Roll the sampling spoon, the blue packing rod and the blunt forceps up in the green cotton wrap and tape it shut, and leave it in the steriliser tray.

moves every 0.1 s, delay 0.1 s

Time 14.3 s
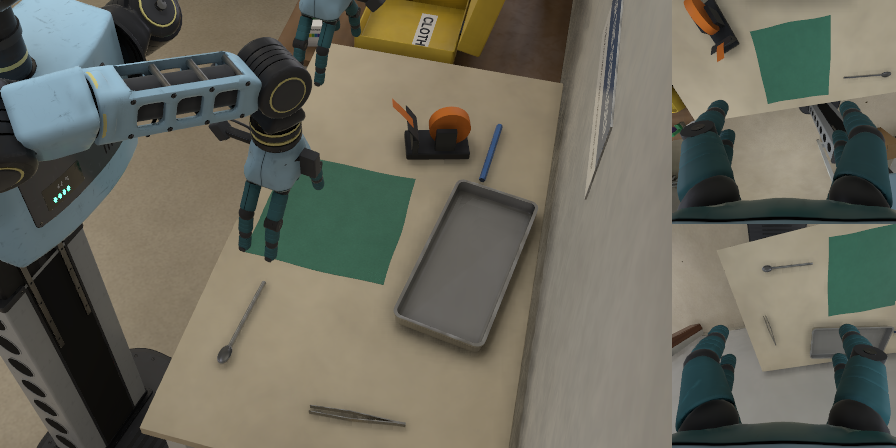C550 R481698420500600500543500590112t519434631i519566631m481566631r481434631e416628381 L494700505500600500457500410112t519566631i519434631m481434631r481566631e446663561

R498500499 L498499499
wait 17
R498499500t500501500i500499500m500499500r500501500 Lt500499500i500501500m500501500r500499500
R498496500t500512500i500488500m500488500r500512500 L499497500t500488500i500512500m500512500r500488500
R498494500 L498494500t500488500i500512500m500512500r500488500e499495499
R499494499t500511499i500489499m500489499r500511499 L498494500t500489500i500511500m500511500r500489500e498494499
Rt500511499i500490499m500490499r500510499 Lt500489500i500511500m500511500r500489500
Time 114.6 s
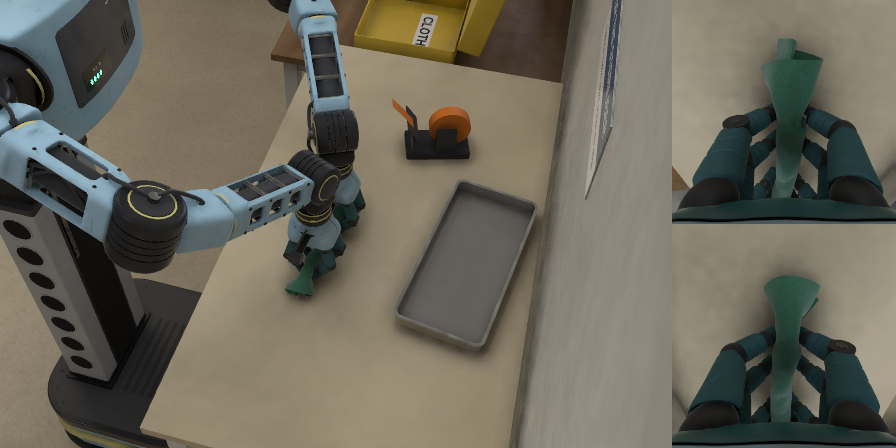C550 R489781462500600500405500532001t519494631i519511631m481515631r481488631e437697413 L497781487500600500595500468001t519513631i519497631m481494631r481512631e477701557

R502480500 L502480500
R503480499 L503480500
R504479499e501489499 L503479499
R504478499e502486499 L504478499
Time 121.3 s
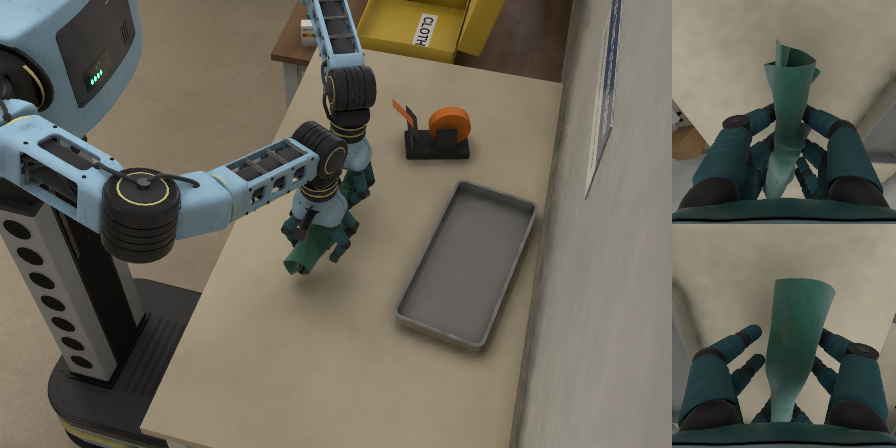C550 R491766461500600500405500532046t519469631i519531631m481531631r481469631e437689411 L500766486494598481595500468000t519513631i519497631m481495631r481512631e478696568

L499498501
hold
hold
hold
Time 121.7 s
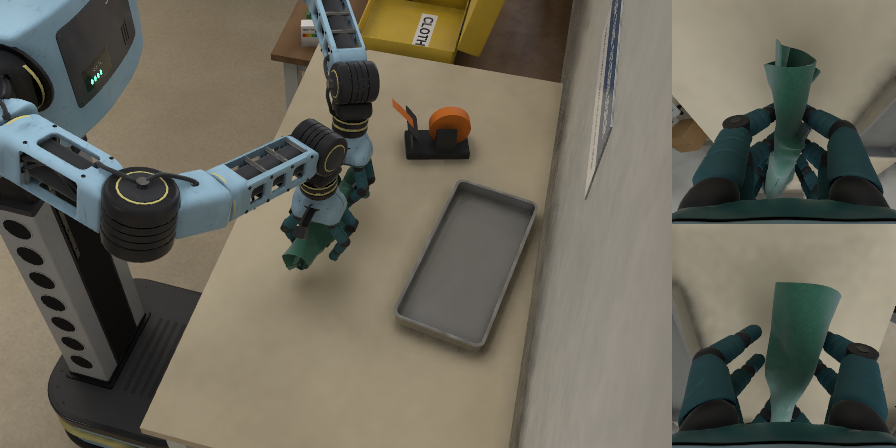C550 R491765461500600500405500532046t519469631i519531631m481531631r481469631e437689411 L500765486492597476595500468000t519513631i519497631m481495631r481512631e478697570

hold
hold
R498499500 L498499500
hold
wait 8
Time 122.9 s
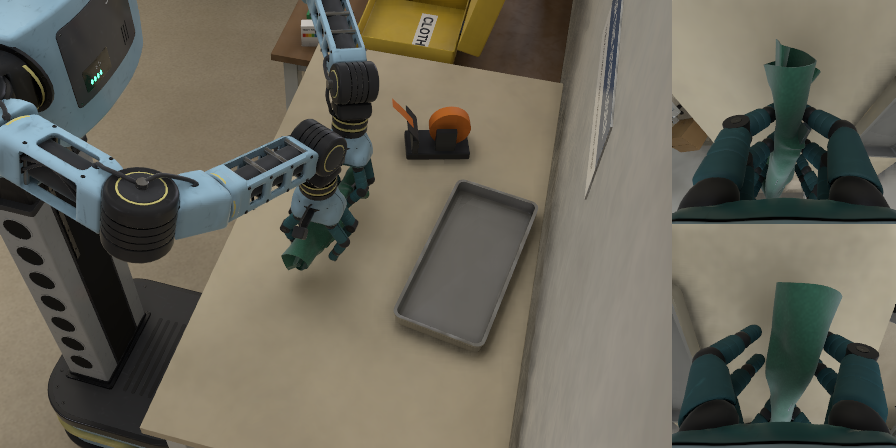C550 R491765461500600500405500532046t519469631i519531631m481531631r481469631e437689411 L500765486492597476595500468000t519513631i519497631m481495631r481512631e478697570

hold
hold
hold
hold
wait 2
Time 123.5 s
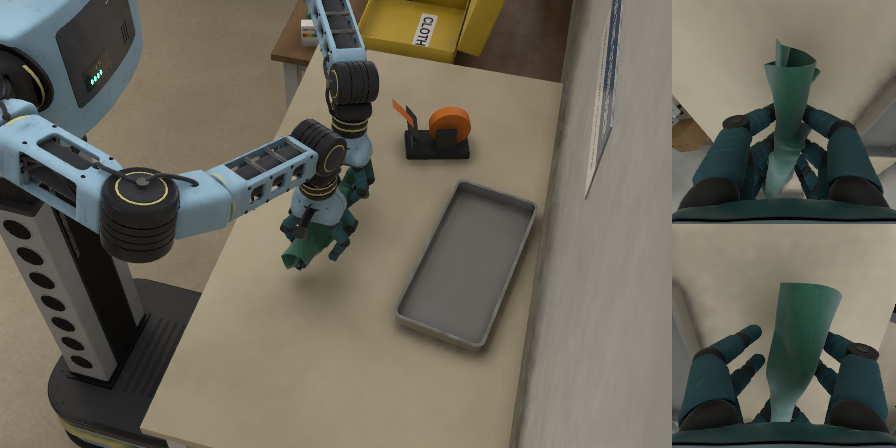C550 R491765461500600500405500532046t519469631i519531631m481531631r481469631e437689411 L500765486492597476595500468000t519513631i519497631m481495631r481512631e478697570

hold
hold
hold
hold
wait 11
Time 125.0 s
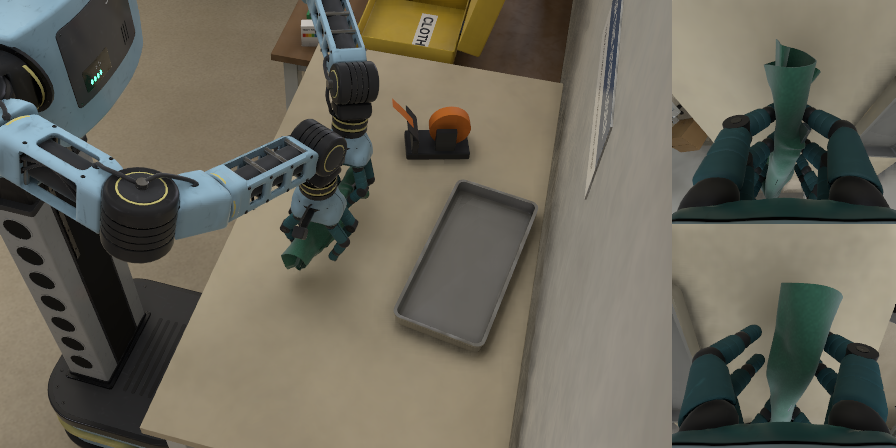C550 R491765461500600500405500532046t519469631i519531631m481531631r481469631e437689411 L500765486492597476595500468000t519513631i519497631m481495631r481512631e478697570

hold
hold
hold
hold
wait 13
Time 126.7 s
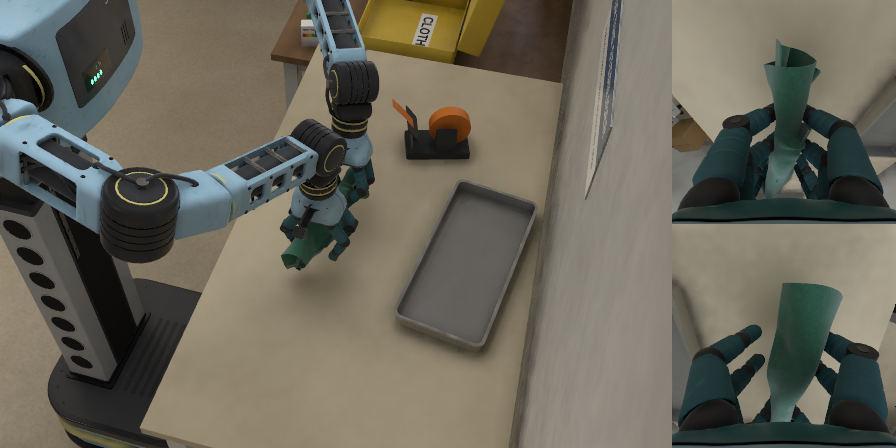C550 R491765461500600500405500532046t519469631i519531631m481531631r481469631e437689411 L500765486492597476595500468000t519513631i519497631m481495631r481512631e478697570

hold
Rt500499500i500501500m500501500r500499500
Rt500487500i500513500m500513500r500487500 L498499500499498501500
L498499500499496501500
R498499501 L498499501499494500500
Rr500495500 L498499501500494500500
